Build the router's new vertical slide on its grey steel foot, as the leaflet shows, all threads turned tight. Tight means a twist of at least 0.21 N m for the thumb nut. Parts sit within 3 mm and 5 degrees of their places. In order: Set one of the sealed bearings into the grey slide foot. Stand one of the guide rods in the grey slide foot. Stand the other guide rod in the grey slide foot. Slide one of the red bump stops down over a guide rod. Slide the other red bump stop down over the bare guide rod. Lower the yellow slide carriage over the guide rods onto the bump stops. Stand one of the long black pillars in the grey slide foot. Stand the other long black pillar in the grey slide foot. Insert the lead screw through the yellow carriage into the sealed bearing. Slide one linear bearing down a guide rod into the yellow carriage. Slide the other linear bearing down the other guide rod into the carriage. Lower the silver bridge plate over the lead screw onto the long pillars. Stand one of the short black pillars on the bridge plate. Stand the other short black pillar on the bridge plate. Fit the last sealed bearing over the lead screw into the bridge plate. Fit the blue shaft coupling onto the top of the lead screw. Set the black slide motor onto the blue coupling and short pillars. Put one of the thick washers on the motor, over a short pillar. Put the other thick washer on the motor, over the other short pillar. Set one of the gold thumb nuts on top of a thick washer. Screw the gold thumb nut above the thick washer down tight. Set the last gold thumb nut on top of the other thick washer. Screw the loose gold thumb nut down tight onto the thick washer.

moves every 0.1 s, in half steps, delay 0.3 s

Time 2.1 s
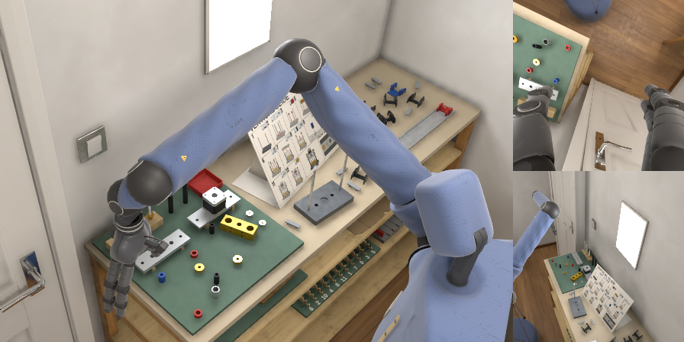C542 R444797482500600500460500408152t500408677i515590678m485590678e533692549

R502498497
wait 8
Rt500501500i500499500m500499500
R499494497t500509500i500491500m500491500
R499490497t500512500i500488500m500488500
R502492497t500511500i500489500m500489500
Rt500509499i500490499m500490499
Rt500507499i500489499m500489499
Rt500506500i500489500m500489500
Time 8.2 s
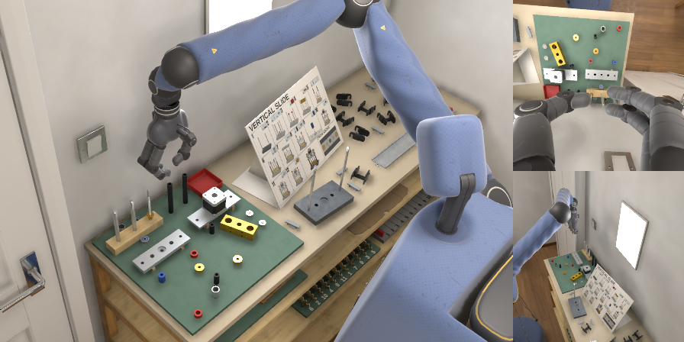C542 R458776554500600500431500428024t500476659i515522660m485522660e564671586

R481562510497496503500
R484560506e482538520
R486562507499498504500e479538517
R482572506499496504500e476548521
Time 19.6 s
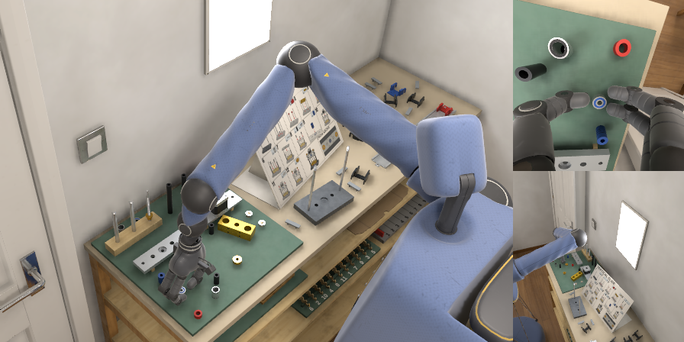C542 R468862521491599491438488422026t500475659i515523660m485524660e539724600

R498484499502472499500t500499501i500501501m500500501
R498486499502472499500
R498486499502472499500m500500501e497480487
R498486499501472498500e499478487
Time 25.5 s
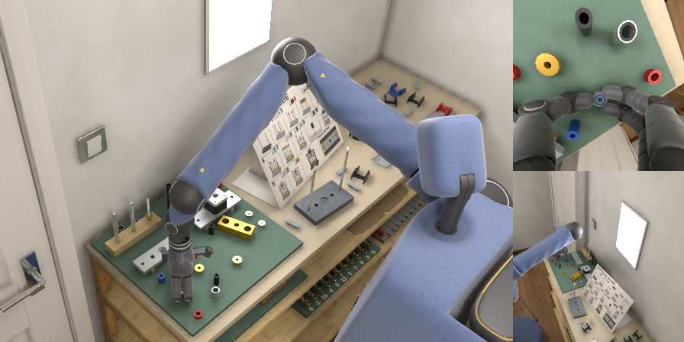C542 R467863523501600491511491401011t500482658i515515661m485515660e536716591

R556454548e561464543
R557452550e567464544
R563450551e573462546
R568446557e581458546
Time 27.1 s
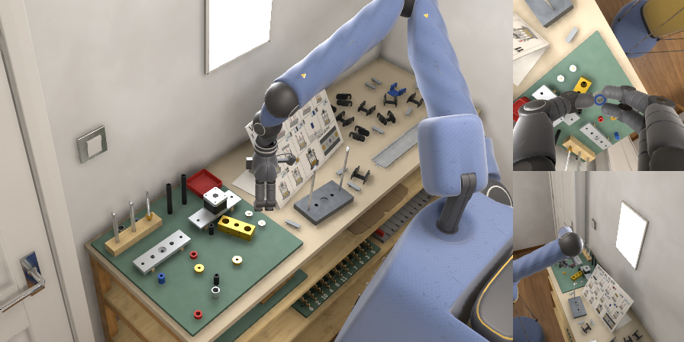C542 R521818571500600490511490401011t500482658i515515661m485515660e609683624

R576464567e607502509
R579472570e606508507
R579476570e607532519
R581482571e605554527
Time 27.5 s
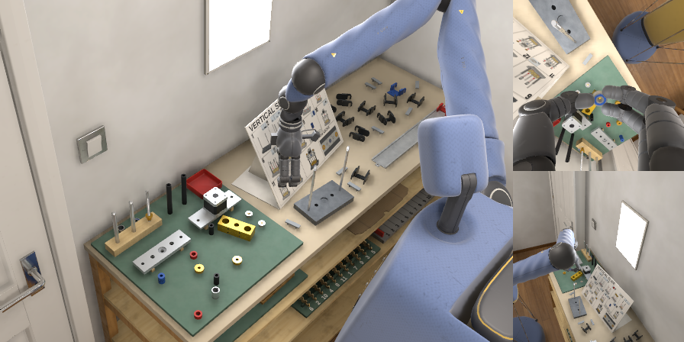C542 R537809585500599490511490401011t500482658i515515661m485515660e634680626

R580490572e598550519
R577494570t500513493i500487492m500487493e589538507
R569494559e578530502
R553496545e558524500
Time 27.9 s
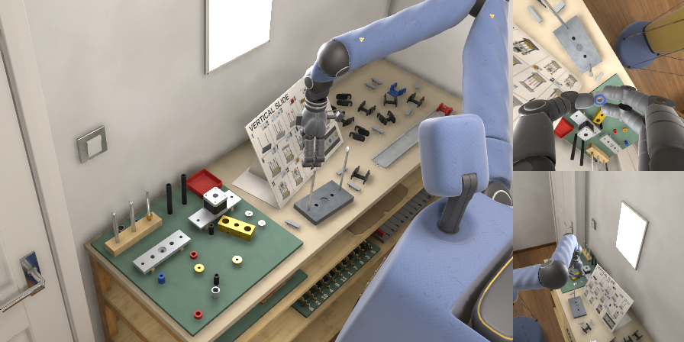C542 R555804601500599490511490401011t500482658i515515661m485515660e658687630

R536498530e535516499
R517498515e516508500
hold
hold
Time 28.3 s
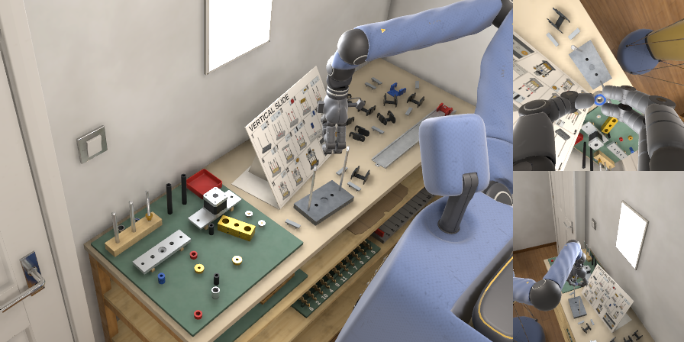C542 R570803614500599490511490401011t500482658i515515660m485515660e676694631

hold
hold
hold
hold
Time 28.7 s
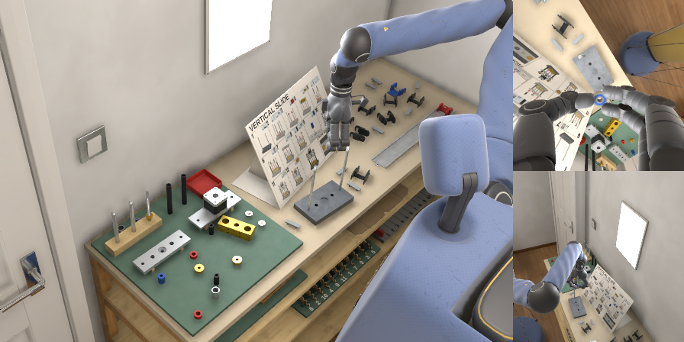C542 R572804616501600490511490401011t500482658i515515660m485515660e678694630

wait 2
R499516496
R499540496
R501562496e493532519
R501572496
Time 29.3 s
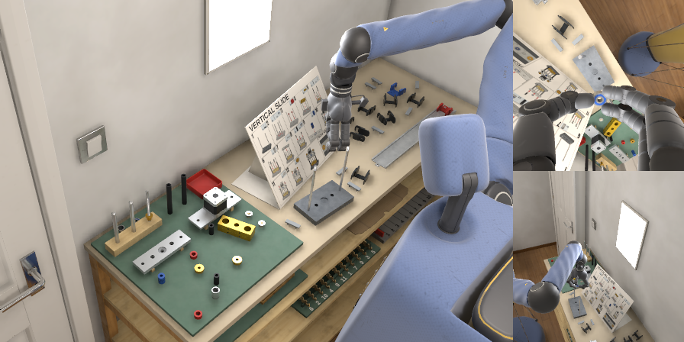C542 R572804616501600490511490401011t500482658i515515660m485515660e678694630

R501576496e496562532
R503576497e497572534
R503576497e495560528
R501576496e490546522
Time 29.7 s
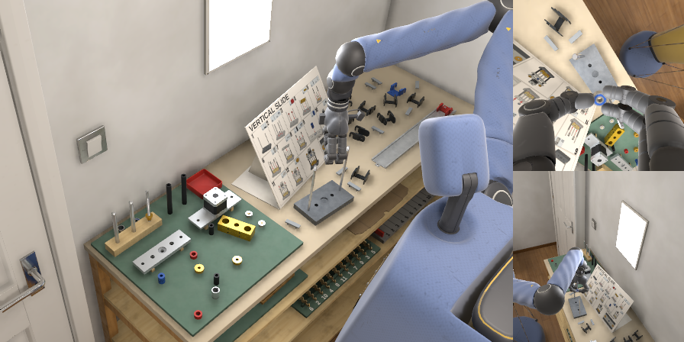C542 R572818616502600490511490401011t500482658i515515660m485515660e675699634

R500576494e490550522
R501576496e495568526
R503574497e500566523
R502570499e501566521
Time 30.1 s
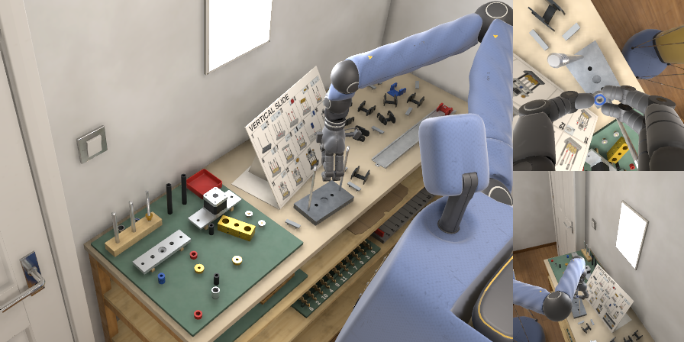C542 R572836616502599490511490401011t500482658i515515660m485515660e672711640

R501554496e504564517
R499534496
R501514496
hold
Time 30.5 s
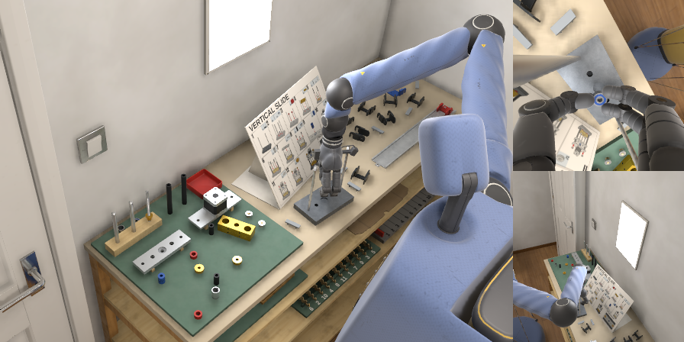C542 R573852615502599490511490401011t500482658i515515660m485515660e669724645

hold
hold
R499500498
R499502498
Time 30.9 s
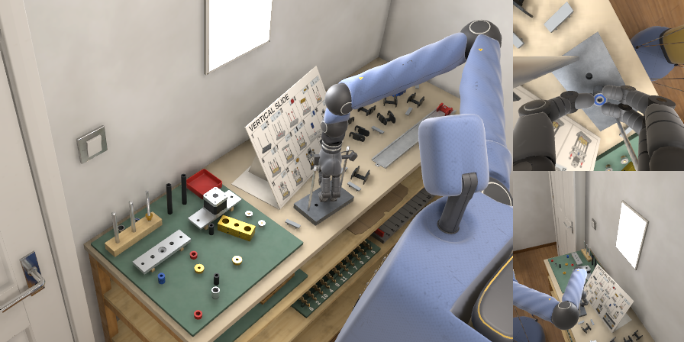C542 R573855615502600490511490401011t500482658i515515660m485515660e669729646

R501506498
R501508496
R500508494
R500506494
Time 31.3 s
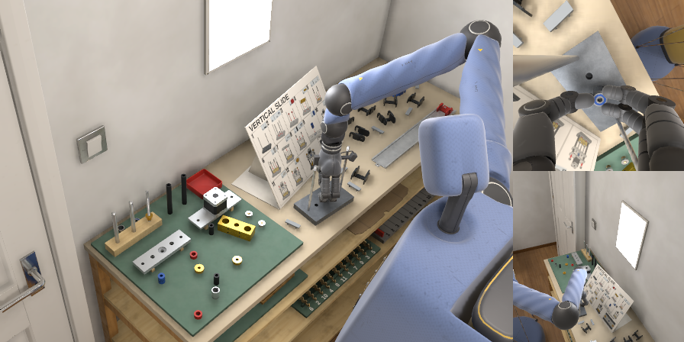C542 R573856615502600490511490401011t500482658i515515660m485515660e669729646

R499506496
R501508496
R501508496
R501508496
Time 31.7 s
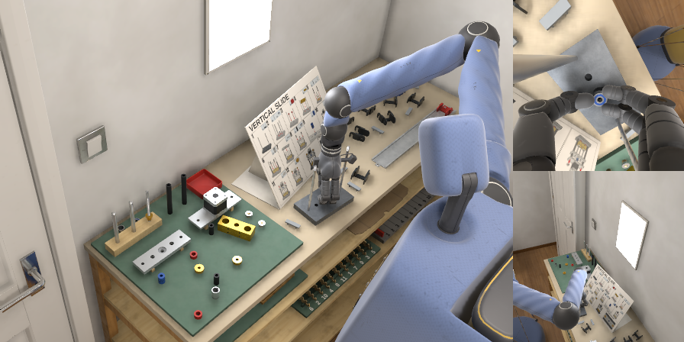C542 R573858615502600490511490401011t500482658i515515660m485515660e668730647

R499506498
R499502498
R501496498
hold
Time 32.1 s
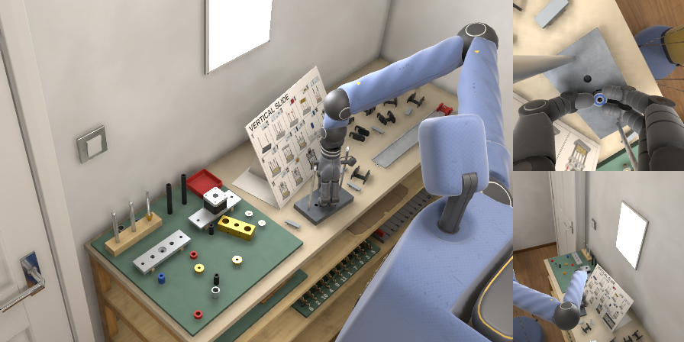C542 R573861615502600490511490401011t500482658i515515660m485515660e667731647

hold
hold
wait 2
Rt500511495i500489494m500489494
Rt500505498i500495498m500495498
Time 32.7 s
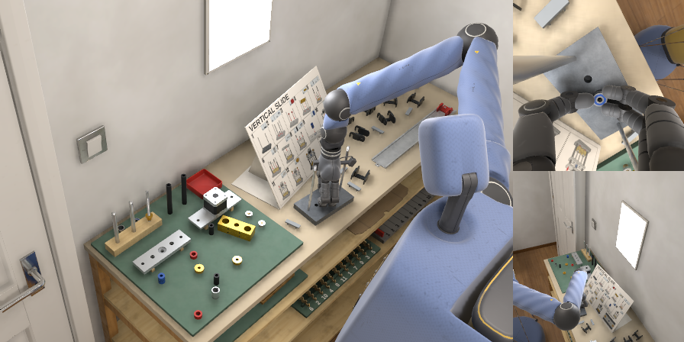C542 R573861615502600490511490401011t500482658i515515660m485515660e667732647

Rt500499500i500501500m500501500
Rt500498500i500502500m500502500
Rt500496500i500504500m500504500
Rt500495500i500505500m500505500
hold
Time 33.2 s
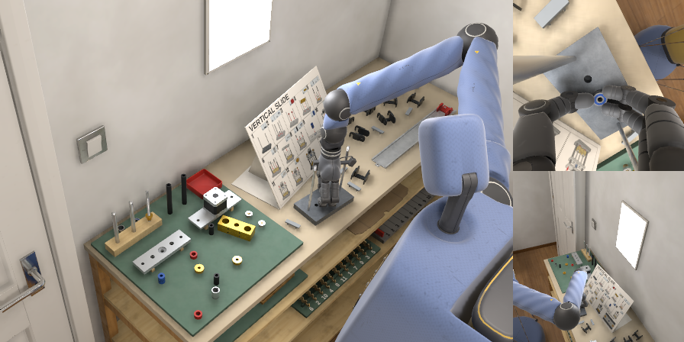C542 R573861615502600490511490401011t500482658i515515661m485516661e667732647

Rt500497500
Rt500498500
hold
hold
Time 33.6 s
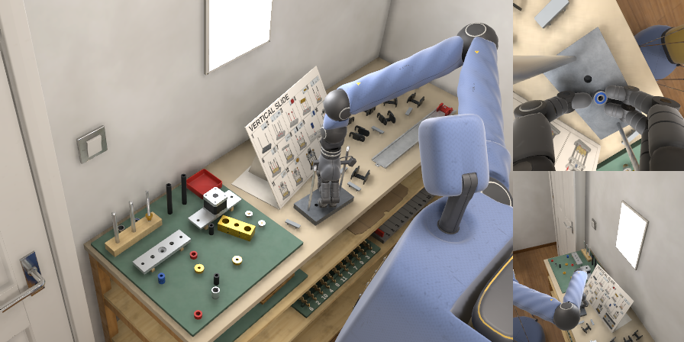C542 R573861615502600490511490401021t500477658i515520661m485520660e667732647

hold
R499484496
R499470496
R501458498t500501501i500501500
R501454498t500502501
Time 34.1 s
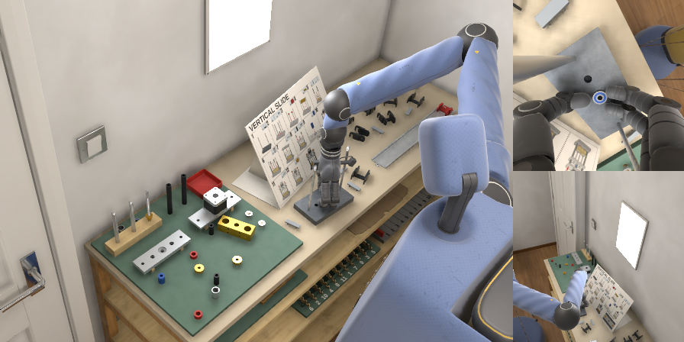C542 R573861615502600490511490401022t500476658i515520661m485521661e667732647

R501460496
R499472496t500501500i500500499
R499484498
hold
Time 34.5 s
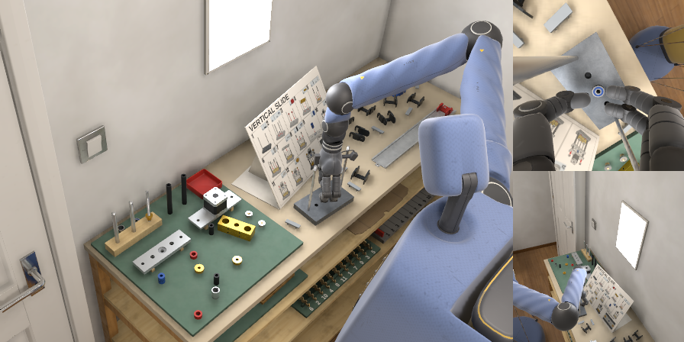C542 R573853615501600490511490401022t500477658i515521661m485521661e670729646

R501498498
hold
hold
hold
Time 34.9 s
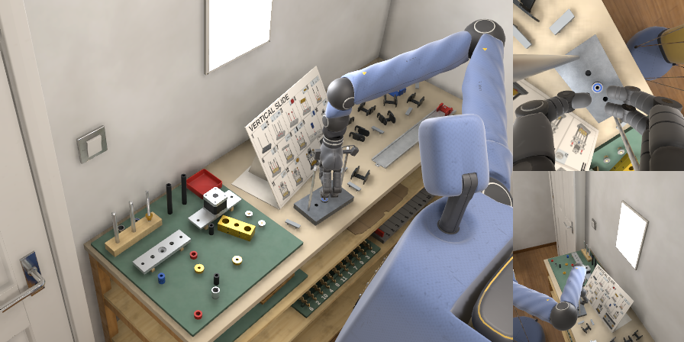C542 R573849615501600490511490401021t500478658i515521660m485521661e671728646

Rt500497503i500503503m500503502
Rt500486512i500517513m500517513
Rt500462520i500543520m500543520
Rt500444517i500557516m500557516
Rt500446506i500551505m500551505
Rt500469499
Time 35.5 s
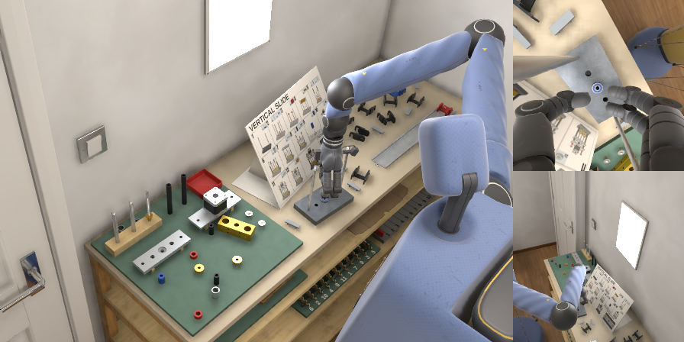C542 R573850615502600490511490401029t500474662i515525664m485525664e671728646

Rt500484496i500514497m500514497
hold
Rt500496499
hold
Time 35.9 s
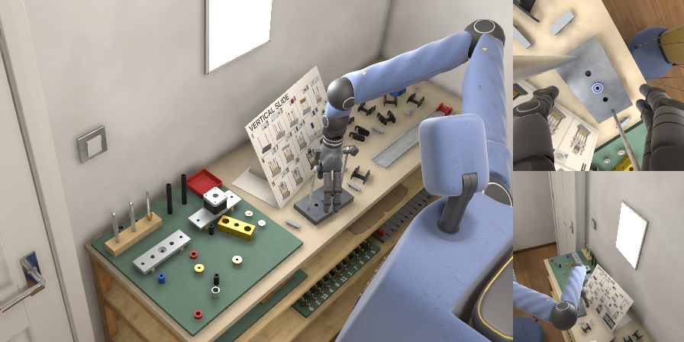C542 R573850615502600490511490401148t500414678i515585679m485585680e671728646

R501484496t500513500i500491500m500492500e505490495
R501460496t500513500i500488500m500489500
R499432496t500511500i500488500m500489500
R499408496t500508499i500489499m500490499
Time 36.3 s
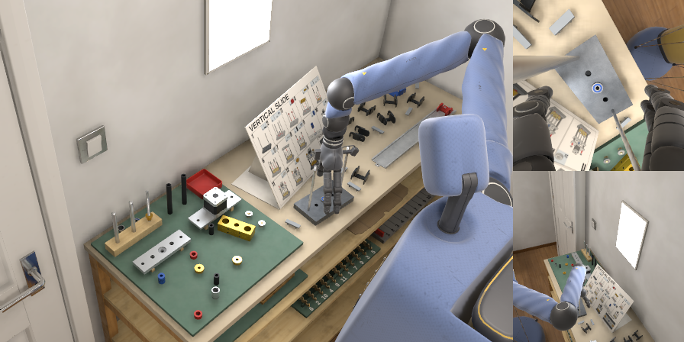C542 R573850615502600490511490401152t500408676i515590678m485590678e671728646

R493396494501498498500t500506500i500489500m500490500e512456485
R482394491501496498500t500506500i500489500m500489500e496446484
R458406485501492498500t500506500i500488500m500489500e468446490
R432426476501488498500t500506500i500488500m500489500e436440492
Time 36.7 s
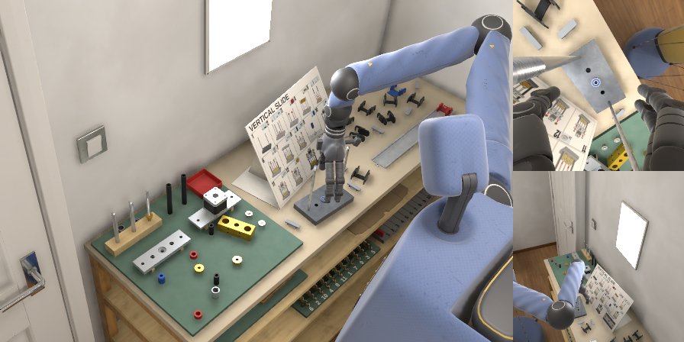C542 R573837615501600491511490401132t500422677i515576678m485577679e674722643

R412450471501484498500t500507500i500488500m500489500e409422485
R405470469500482500500t500508500i500488500m500489500e399430482
R403484467502482501500t500508500i500488500m500489500e398456488
R402492464501482502500t500509500i500488500m500489500e395476491
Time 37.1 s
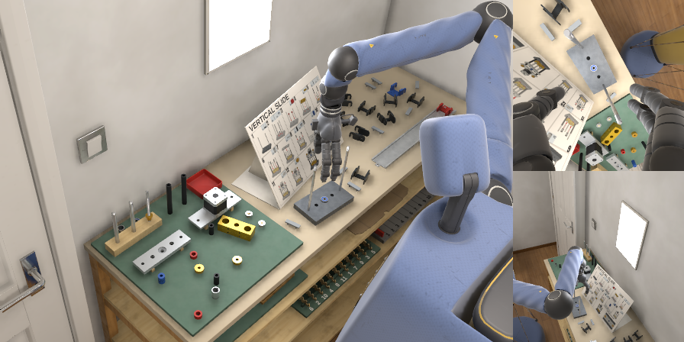C542 R564817612502600491517491402110t500430677i515561678m485563678e666709640

R399496466501482502500t500509500i500488500m500488500e393482491
R397498465501482502500t500509500i500488500m500488500e392486487
R397498465501480502500t500509500i500488500m500488500e393490483
R397496465501480502500t500511500i500488500m500488500e392492476
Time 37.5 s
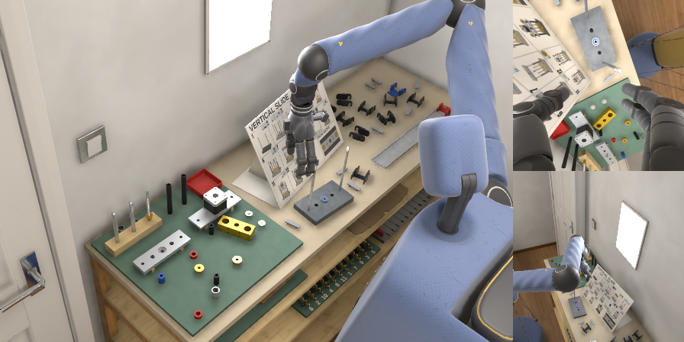C542 R543813605504600492530492405087t500440677i515548678m485551678e642697637

R397496465501482502500t500511500i500488500m500487500e397496475
R398496463501482502500t500512500i500488500m500487500e398498472
R398496463499480502500t500512500i500495500m500489500e399498466
R397498465500480500500t500513500i500495500m500494500
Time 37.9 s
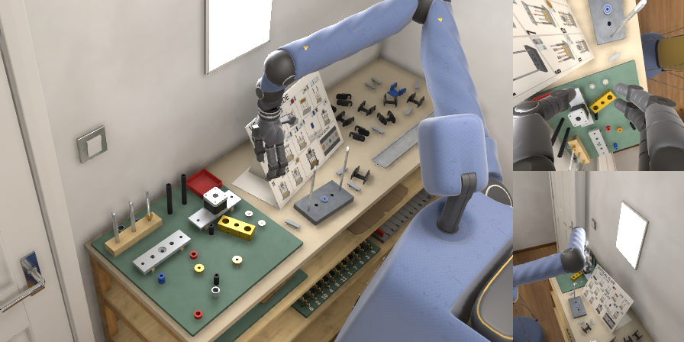C542 R521813599505600494543492410062t500451677i515534678m485537678e617692632

R399498466502482501500t500513500m500496500
R397498465501482502500t500505500i500499500
R397496465501482502500t500505498i500494498m500494498e406502449
R399496466501482502500t500504500i500499500m500499500e405500442
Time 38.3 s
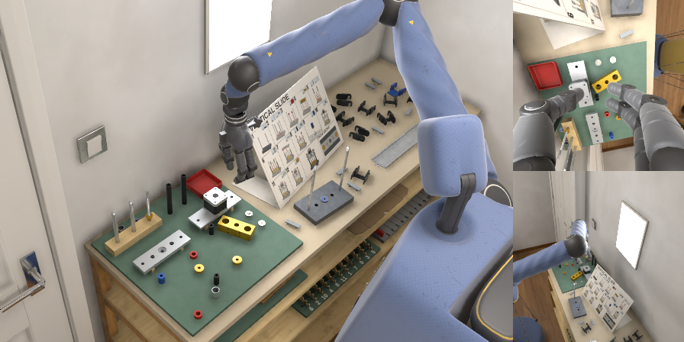C542 R498813592506600495556492417036t500465677i515524678m485524679e594691624

R397496465502480501500t500506499i500497499m500496499
R397498465502480501500t500511497i500494498m500493498
R397498465501482502500t500502500i500501500m500502500
R399498466501482502500t500499501i500503501
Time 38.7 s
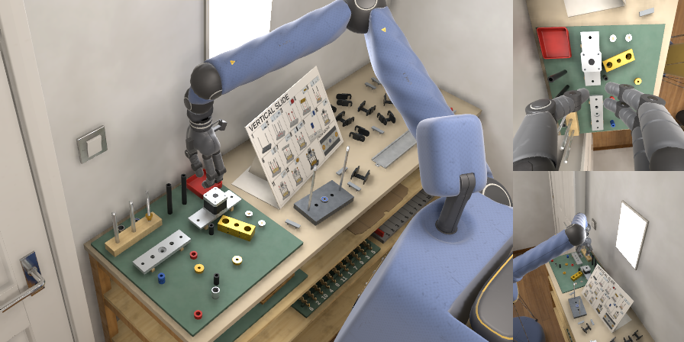C542 R476813585507600496567493426024t500474676i515520677m485520678e573691612

R401498466502482501500
R403500467502482501500
R407504468501482502500
R411508469501484502500
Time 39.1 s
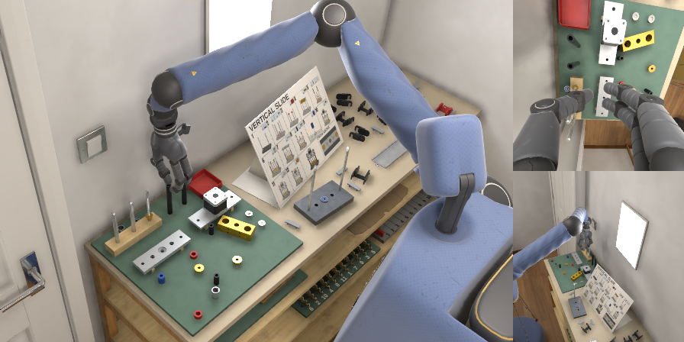C542 R454813578507600497577493436018t500479676i515519677m485519677e553693597

R428514475502488501500
R451520483502490501500
R475518492
R495508497
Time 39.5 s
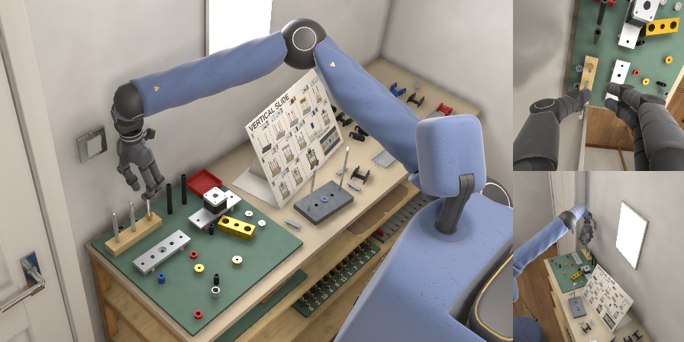C542 R433814572508600499584492447022t500477677i515521678m485521678e536699579

hold
hold
hold
R501498498
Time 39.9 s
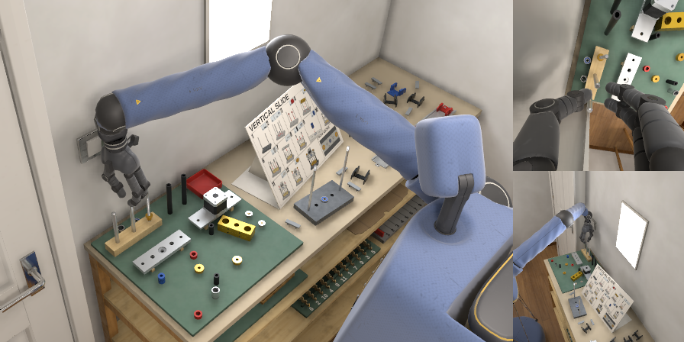C542 R426818570508600500587492450022t500477677i515521678m485521678e529703572

hold
hold
R502498499
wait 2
R501498498
